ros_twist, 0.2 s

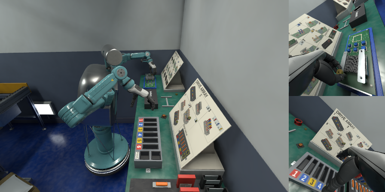R 339 -419 241, 0 0 -100, 94 -35 0, 96, tips 15 -12 123, 21 106 124, 4 106 125. L 589 447 62, -1 0 -100, -56 83 0, 14, tips 16 -32 124, 24 -61 125, 6 -61 125. Base. Camera 255 -1069 701, 13 85 -52, 99 -17 -3

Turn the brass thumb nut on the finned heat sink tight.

right_twist: {linear: {x: 0.000, y: 0.000, z: 0.000}, angular: {x: 0.00, y: 0.00, z: 0.00}}
right_gripper: {position: 0.096}
right_thumb: {thumb_x: 0.000, thumb_y: 0.000, thumb_z: 0.000}
right_index: {index_x: 0.000, index_y: 0.000, index_z: 0.000}
right_middle: {middle_x: 0.000, middle_y: 0.000, middle_z: 0.000}
left_twist: {linear: {x: 0.001, y: -0.004, z: 0.005}, angular: {x: -0.01, y: -0.02, z: -0.28}}
left_gripper: {position: 0.000}
left_thumb: {thumb_x: -0.009, thumb_y: 0.005, thumb_z: 0.002}
left_index: {index_x: 0.000, index_y: 0.005, index_z: -0.002}
left_middle: {middle_x: 0.000, middle_y: 0.000, middle_z: 0.000}
cmd_vel: {linear: {x: 0.000, y: 0.000}, angular: {z: 0.00}}
